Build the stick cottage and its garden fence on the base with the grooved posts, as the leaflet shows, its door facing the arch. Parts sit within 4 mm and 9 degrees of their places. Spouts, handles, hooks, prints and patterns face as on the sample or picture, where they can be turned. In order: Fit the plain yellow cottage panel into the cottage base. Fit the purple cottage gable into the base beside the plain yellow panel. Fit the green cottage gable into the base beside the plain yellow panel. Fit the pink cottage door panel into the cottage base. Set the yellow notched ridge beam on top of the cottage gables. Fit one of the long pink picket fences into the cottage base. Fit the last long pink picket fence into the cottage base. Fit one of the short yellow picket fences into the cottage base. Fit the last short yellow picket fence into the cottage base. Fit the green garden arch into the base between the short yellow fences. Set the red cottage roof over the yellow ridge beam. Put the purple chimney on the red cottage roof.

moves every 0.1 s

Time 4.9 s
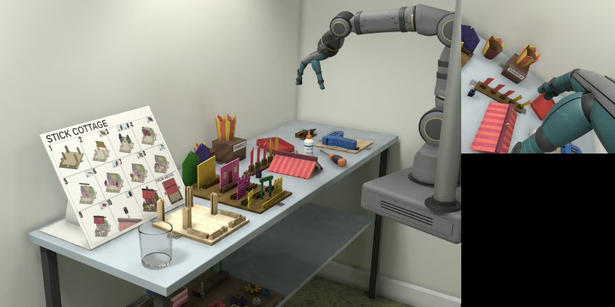C517 R559583695500600500435500576081t513490603i518589604m503590605e647535638

R500500501
B501504504
B502515514
B504531528
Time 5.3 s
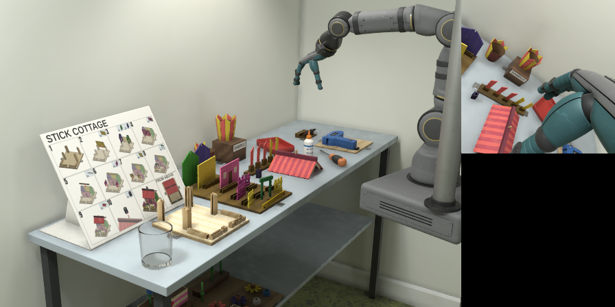C517 R556582692500600500433500574081t513490603i518589604m503590605e645535636

B506546541
B507557550
B507563556
B507564557
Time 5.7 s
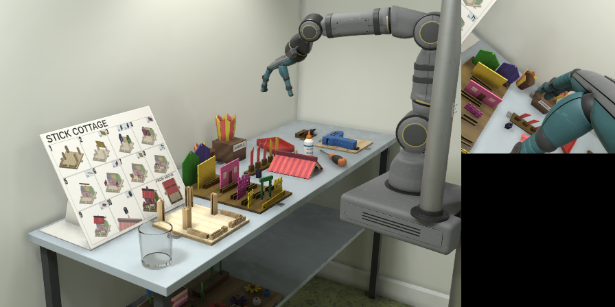C517 R529583663500600500424500564081t513490603i518589604m503590605e627535623

B507560554
B506551547
B505539536
B504524522
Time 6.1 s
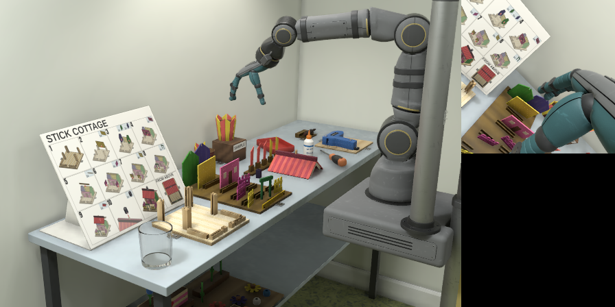C517 R509583637500600500416500555081t513490603i518589604m503590605e610535607

hold
hold
hold
hold
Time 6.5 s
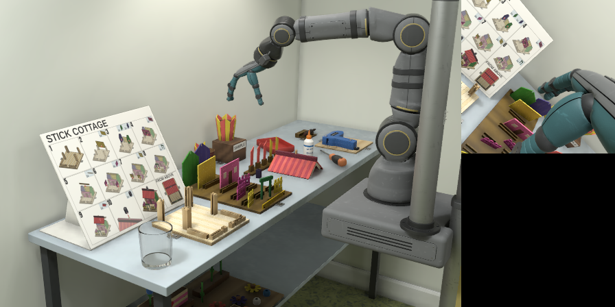C517 R509583636500600500416500554081t513490603i518589604m503590605e608535606

hold
hold
hold
R500492502t500504501i500496501m500496500
R498487505t500510501i500490501m500490500
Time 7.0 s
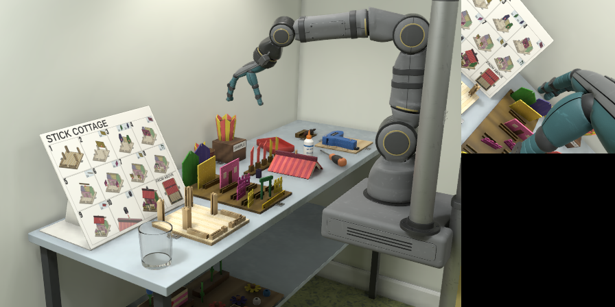C517 R509582636500600500416500554081t513490603i518588605m503589605e608535606

R492497517500499500500t500511501i500488501m500488500
R486516530t500513500i500488500m500488500
R481535541500498500500t500511500i500489500m500488500
R480543545500498500500t500511500i500489500m500488500
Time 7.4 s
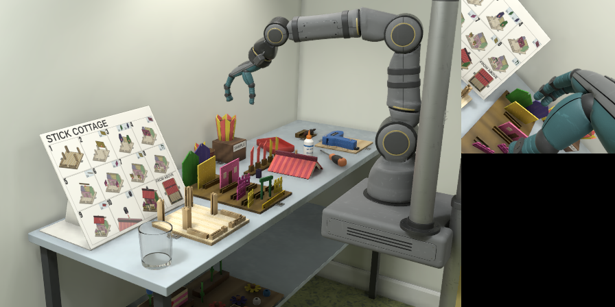C517 R505585643500600500415500553057t513505605i518573606m503575605e603535608

R479546546500497500500t500513500i500489500m500488500
R480546547t500512500i500489500m500488500
R479546547500498501500t500511500i500488500m500488500
R479547547500498501500t500510500i500494500m500489500
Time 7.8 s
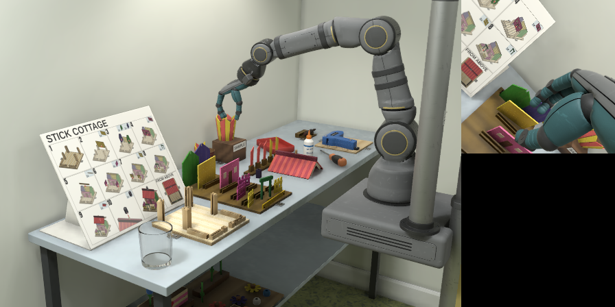C517 R497601659501600500414501551030t513518605i518560606m503560605e590537614

R479547546t500503500i500494500m500495500
R479547546500497500500t500504500i500496500m500496500
R479546546t500503499i500496499m500498499
R479546546501497501500t501514496i500490497m500494498
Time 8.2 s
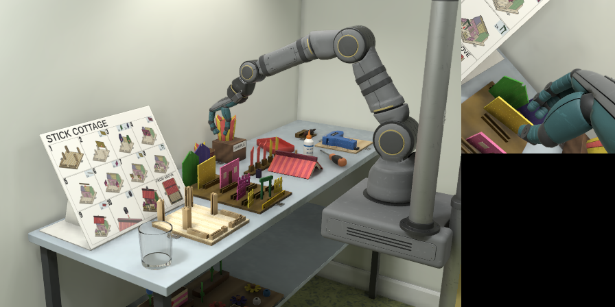C517 R489617674501600499413501548018t513523605i518554606m504554605e576545625

R480544544t500501500i500499500m500499500
R482542540501498501500t501508498i500494499m500497500
R487535528t499495502i500504501m500503501
R493527516
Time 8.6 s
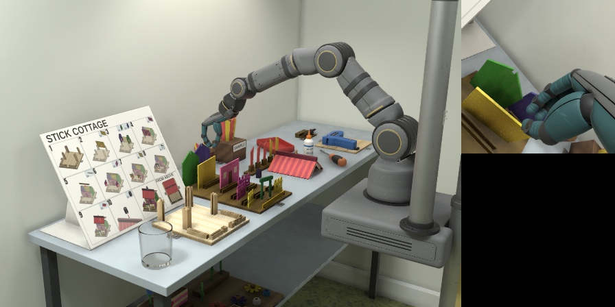C517 R483632688501600500411501546007t513530603i518549604m503551605e567556636

R497515506
Rm500501500
hold
hold
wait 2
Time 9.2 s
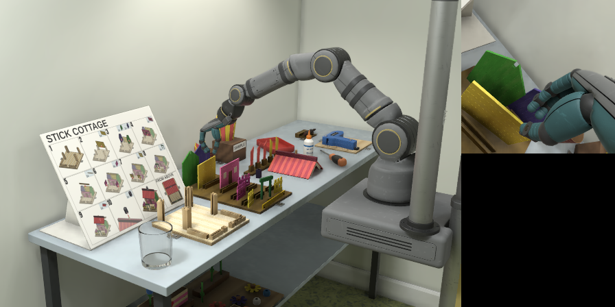C517 R482635689500600500411500546015t512525605i518553605m503553605e566559638

hold
R501499500
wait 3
R500509501
R500518501
R500524501499500500500
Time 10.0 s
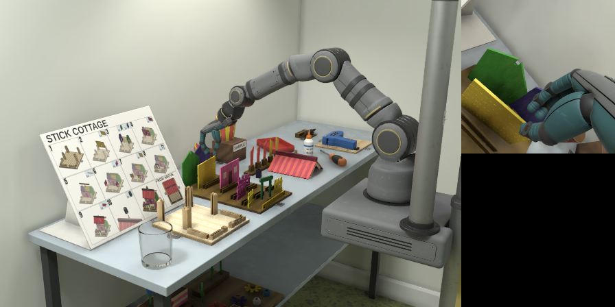C517 R482638689500600500411500546015t512525605i518553605m503553605e566559638

R500521501
R500513501
hold
hold
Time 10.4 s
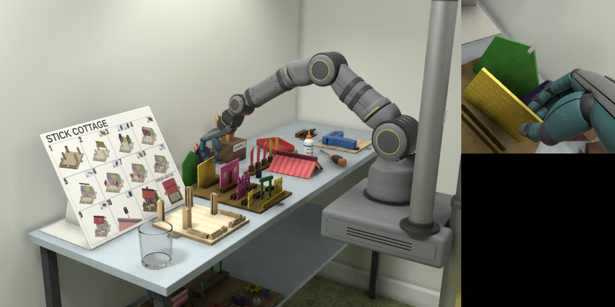C517 R482643689500600500411500546015t512525605i518553605m503553605e564562640

R500500500
hold
Rt500504500i500498500m500497500
Rt500507500i500496500m500495500
hold
Rt500506500i500496500m500495500
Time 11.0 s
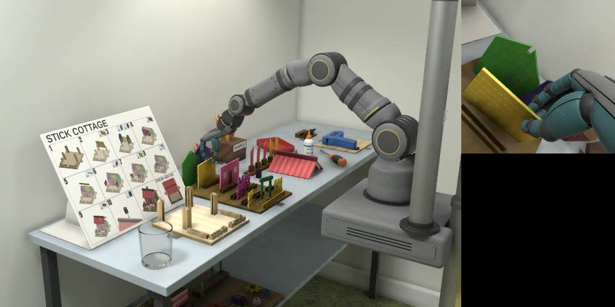C517 R482644689500600500411500546007t512530605i518550605m503549605e564562640

Rt500506500i500496500m500495500
Rt500505500i500496500m500495500
Rt500501499i500495500m500500499
Rt500503499i500497500m500498499
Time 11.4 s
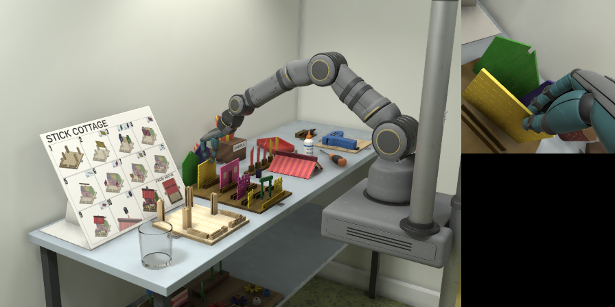C517 R482643689500600500411500546001t512533606i518546606m503547606e564562640

Rt501508498i500498499m500497499
Rt501509498
hold
hold
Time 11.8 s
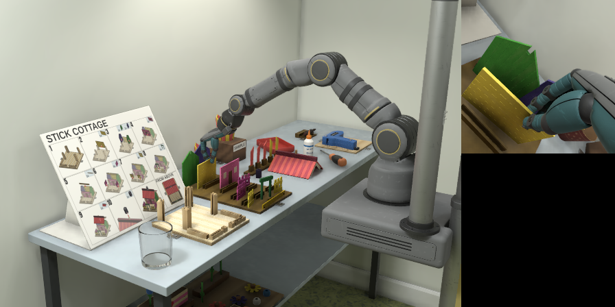C517 R482643689500600500411500546000t513534605i518547606m503547606e564562640

R501491500i499497499
R500481499
R497467491500501500500
R493461479
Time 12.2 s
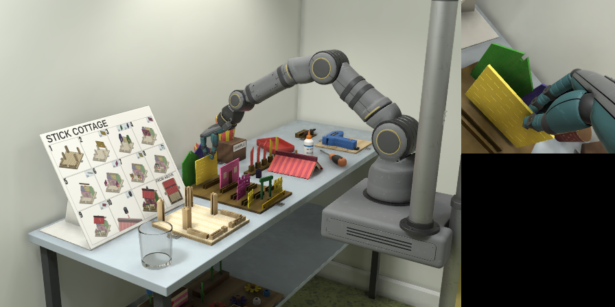C517 R482639689500600500411500546000t513534605i517548606m503546606e565560639

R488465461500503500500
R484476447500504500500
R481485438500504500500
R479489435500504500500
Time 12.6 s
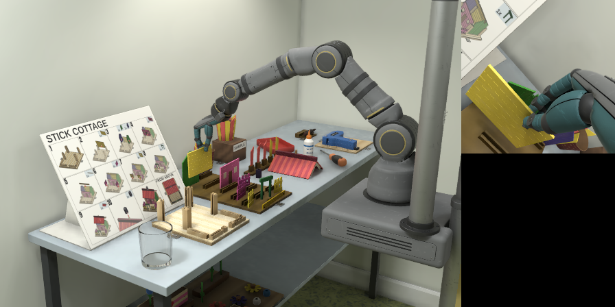C517 R477629673500600500413500550000t513534605i517548606m503546606e565553627

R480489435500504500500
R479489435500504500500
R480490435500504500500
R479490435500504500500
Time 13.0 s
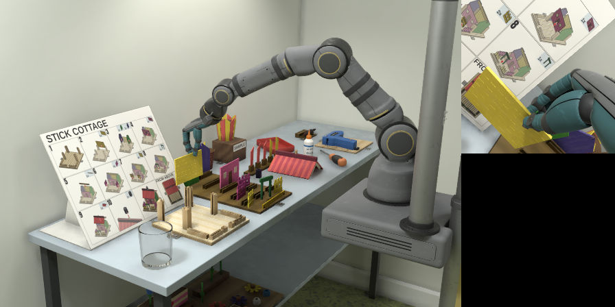C517 R471625650500600500416500554000t513536605i517546605m503545606e563551613

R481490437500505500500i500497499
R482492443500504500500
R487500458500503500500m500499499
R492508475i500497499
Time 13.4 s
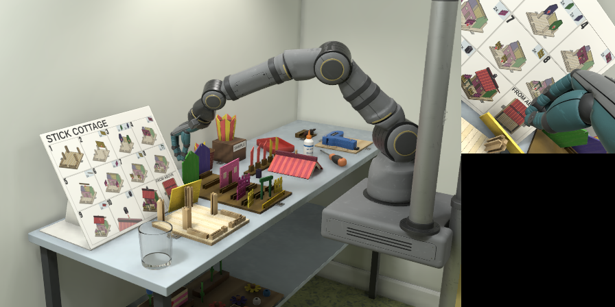C517 R465623630500600500418500558000t513538604i517546605m503544605e561553602

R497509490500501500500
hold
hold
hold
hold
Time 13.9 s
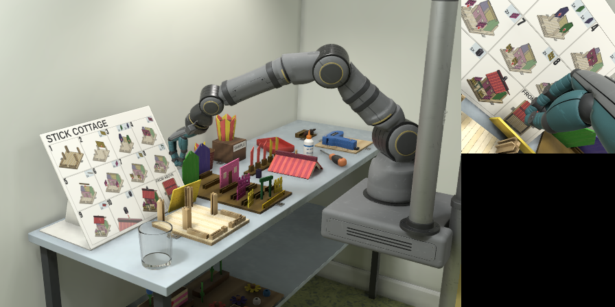C517 R464625627500600500419500558000t513538604i518546605m503544605e560554600

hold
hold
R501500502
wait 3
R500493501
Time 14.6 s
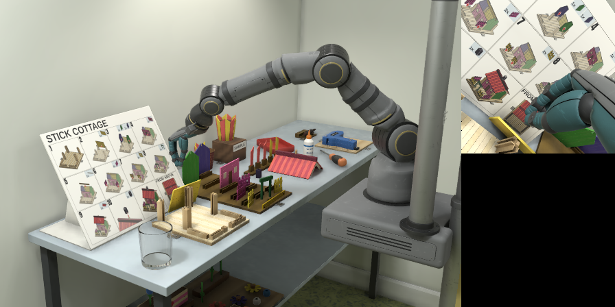C517 R464626628500600500419500558000t513538604i518546605m503544605e560554600

R501489502501500501500t500499500i500501500m500503501
R506494507503501504500t500490500i500507500m500509501
R513506514507502508500t500484500i500511500m500513500
R519522519510503512500t500485500m500511500
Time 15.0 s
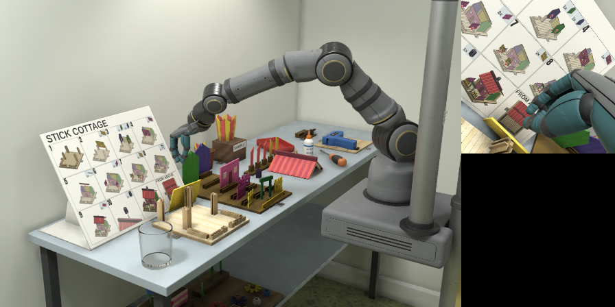C517 R466624630496600503420495559008t513531605i518551605m503551605e562552599

R521532521511503514500
R521537521511503514500
R518534520510502512500
R511526515507502509500
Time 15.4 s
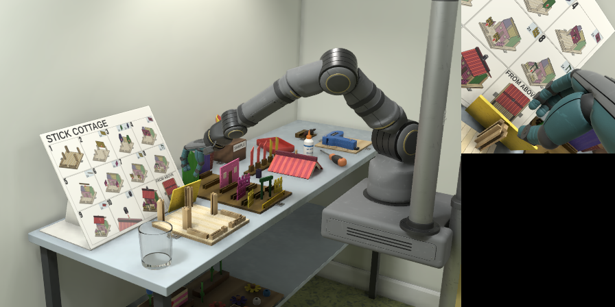C517 R472636637481597516424475560024t513521604i518557605m503558605e562556585

R505519510
R500511505
hold
hold
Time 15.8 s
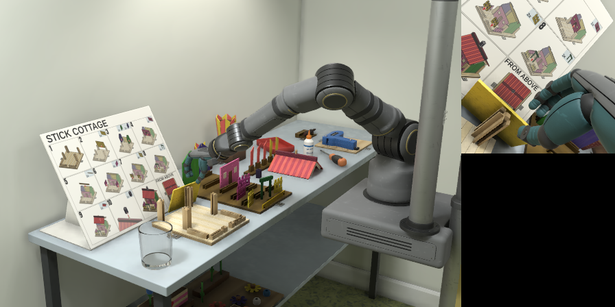C517 R473640639476595519426470560024t513521604i518557605m503558605e560562580

hold
R499505502
R498509503
R497513504
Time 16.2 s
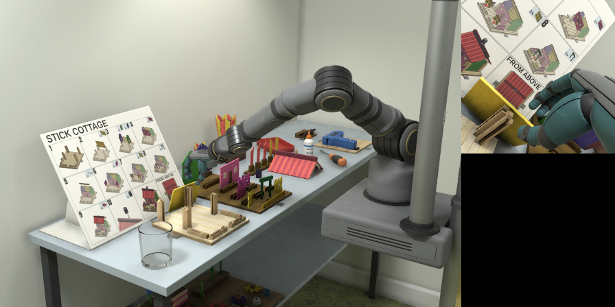C517 R472642640477595519426470560024t513521604i518557605m503558605e559564580

R497512503
R498511503
R498510503
hold
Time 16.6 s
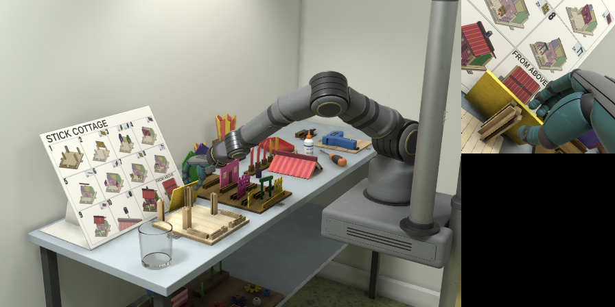C517 R471646641476595519426470560024t513521604i518557605m503558605e557567579

hold
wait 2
Rt500505500i500495500m500495500
hold
Rt500505500i500495500m500495500
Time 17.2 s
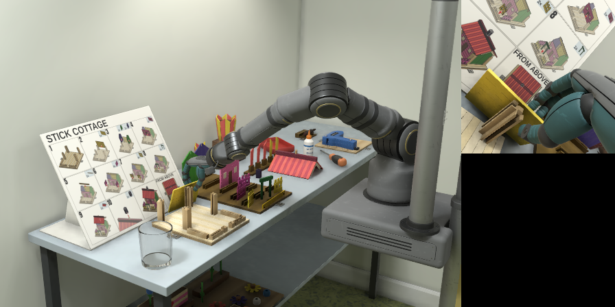C517 R471647641476595519426470560018t513524605i518554605m503554605e556568579

Rt500505500i500495500m500495500
Rt500504500i500495500m500495500
Rt500504500i500495500m500495500
Rt500505500i500494500m500494500
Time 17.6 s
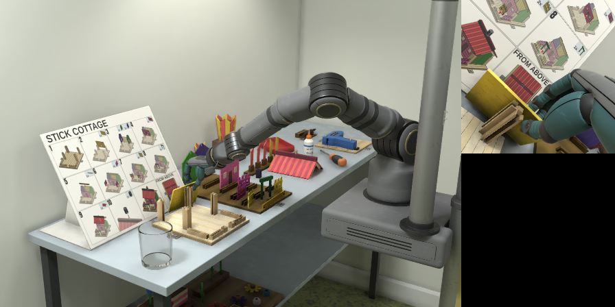C517 R471647641476595519426470560008t513529605i518549606m503549606e556567579

Rt500505500i500494500m500494500
Rt500505500i500499500m500496500
Rt500505500i500500499m500500499
Rt500504498i500495498m500498499
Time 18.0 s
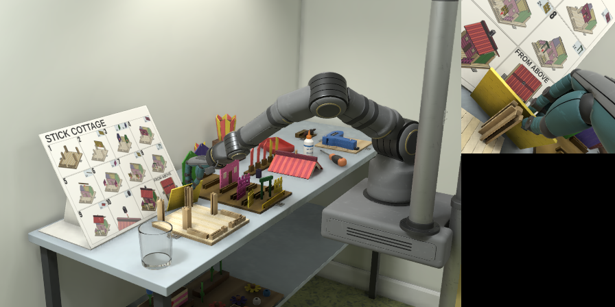C517 R471647641476595519426470560001t513532605i518547606m503545606e556567579

Rt500506497i500492497m500497498
R500500501
Rt500506498i499492498m501496499
Ri499493498m501497499
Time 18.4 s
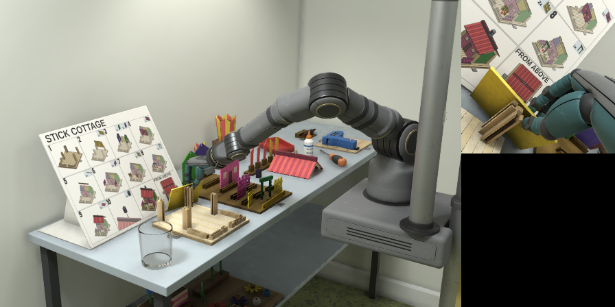C517 R471647641476595519426470560000t513532604i518545606m503544605e556568579

hold
hold
R501497500
R501493500
R501489500
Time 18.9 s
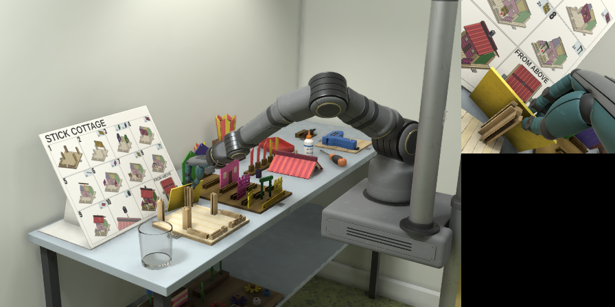C517 R471646641476595519426470560000t513532605i518545606m504544605e557567580

R501487501
R501487501
R500488502
R500488501
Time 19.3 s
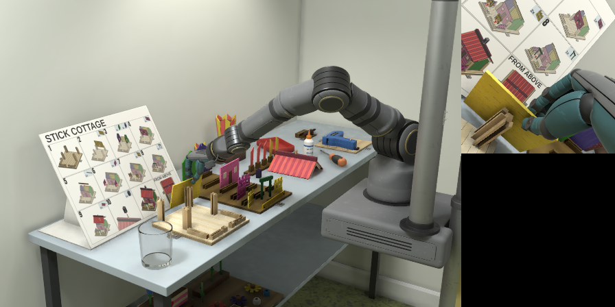C517 R471642641476595519426470560000t513532605i518544606m504544605e558564581

R500488501
hold
R501495501
hold
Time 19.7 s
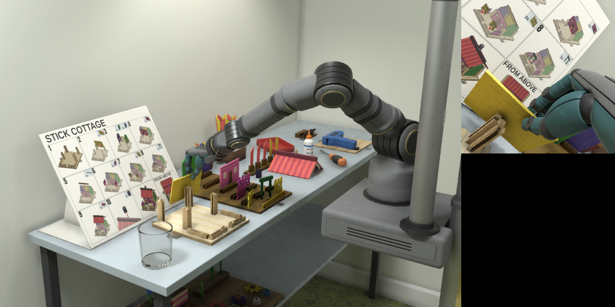C517 R471639641476595519426470560000t513532605i518544606m504544605e559562582

hold
Rt501508497i499495498m500498499
R500498501
R500491501
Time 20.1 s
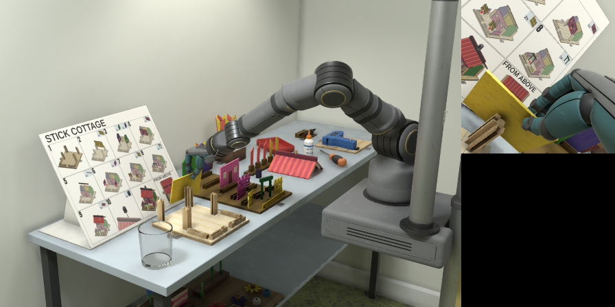C517 R471639641477595519426470560000t513532604i518544606m504544605e560562582

R500481501
R499464499500499500500
R497452496498498499500
R492450489495496496500
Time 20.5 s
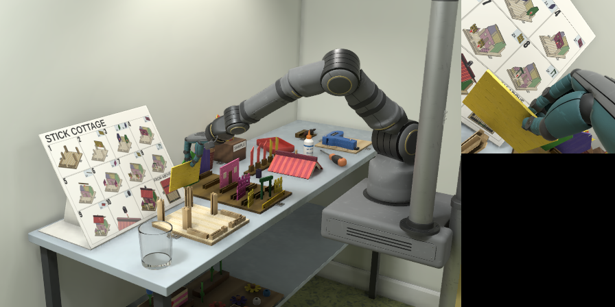C517 R470627639477596518425471559000t513532604i518544606m504544606e564555585

R486457481491493492500
R480476474488491489500
R477493470486490488500
R481509476488492490500
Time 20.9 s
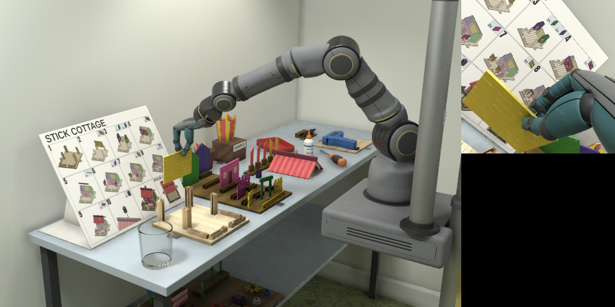C517 R464619630488599504417488554000t513532604i518544606m504544606e566549600

R488516484492494494500
R495513493
hold
hold
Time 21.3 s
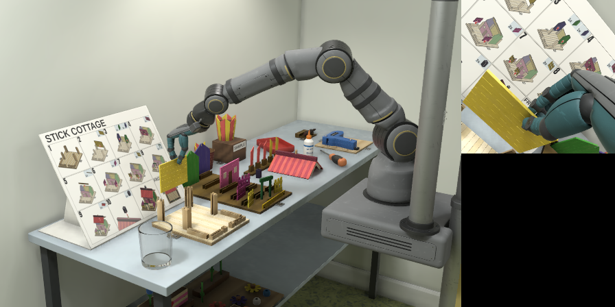C517 R462623627492600499414494551000t513532604i518544606m504544606e563551603

hold
R501507501501500501500
R502514501502500502500
R502519500
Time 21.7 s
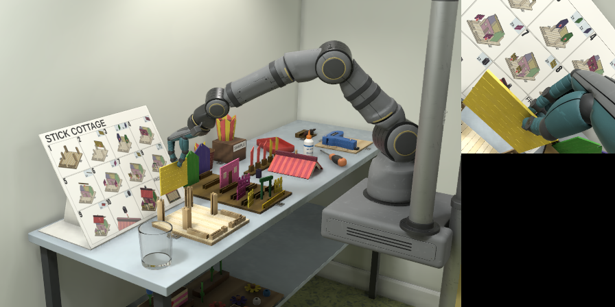C517 R463626627491600500415492551000t513532604i518544606m504544606e562552602

R502518501
R501511501
R501506501
hold
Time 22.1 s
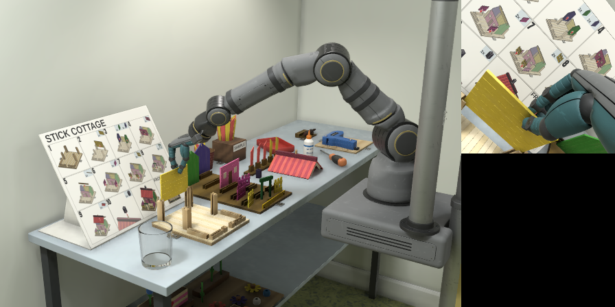C517 R463630627490600500415491551000t513532604i518544606m504544606e561553601

hold
R500499501
R500500501
R500507501
R500516501
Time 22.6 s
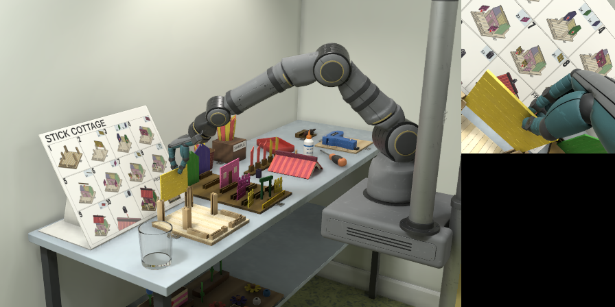C517 R463631627490600500415491551000t513532604i518544606m504544606e561553601

R501523501
R500526501
R501524501
R500520501
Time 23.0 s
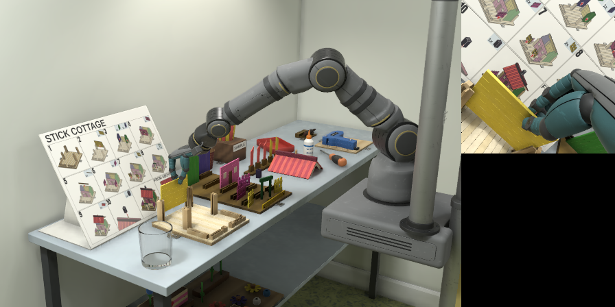C517 R463639627490600500415492551000t513532604i518544606m504544606e558557600

R501514500
R500509500
hold
hold
